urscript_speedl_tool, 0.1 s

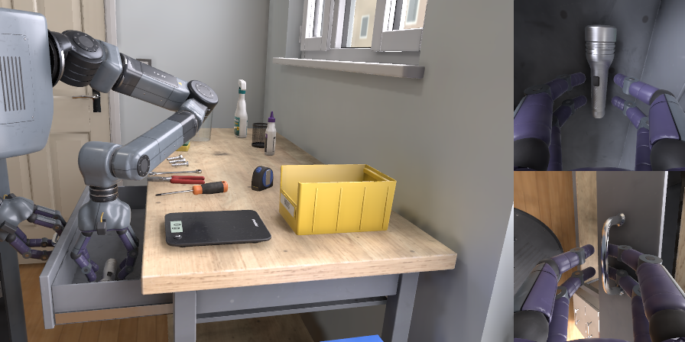R -501 502 991, 58 69 44, 70 -70 17, 14, tips 22 -17 176, 22 17 176, -22 17 176, -22 -17 176. L -325 500 865, 0 100 0, -97 0 -23, 46, tips 22 33 176, 22 -33 176, -22 -32 176, -22 32 176. Camera 1284, 1 27 96, 100 -5 0

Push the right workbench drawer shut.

speedl(in_tool([0.000, 0.000, 0.000, 0.00, 0.00, 0.00]), a=5) # right
rq_move(233) # right
set_thumb([0.000, 0.000, 0.000]) # right
set_index([0.000, 0.000, 0.000]) # right
set_middle([0.000, 0.000, 0.000]) # right
set_ring([0.000, 0.000, 0.000]) # right
speedl(in_tool([0.000, 0.000, -0.179, 0.02, -0.15, 0.00]), a=5) # left
rq_move(177) # left
set_thumb([0.000, 0.000, 0.000]) # left
set_index([0.000, 0.000, 0.000]) # left
set_middle([0.000, 0.000, 0.000]) # left
set_ring([0.000, 0.000, 0.000]) # left
